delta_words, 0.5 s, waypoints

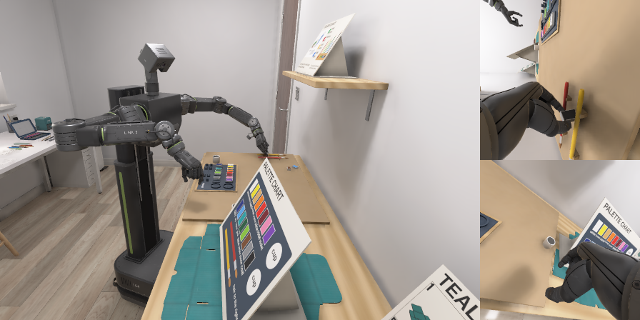R -161 424 886, 0 100 0, 94 0 -33, 27, tips 12 12 105, 13 66 106, 5 37 62, -9 34 56, -18 33 50. L 171 522 1491, 62 77 -17, 26 0 96, 8, tips 13 -24 105, 13 -53 106, 6 -37 62, -8 -33 55, -18 -33 50. Base. Camera 563, 1 36 93, 100 -3 0

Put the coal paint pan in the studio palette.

R right 0 close 1t500500500i500500500m500500500r500500500l500500500 L right 1 down 1 away 1 close 8t501485496i502514495m500500496r500500497l501500497 B500500500
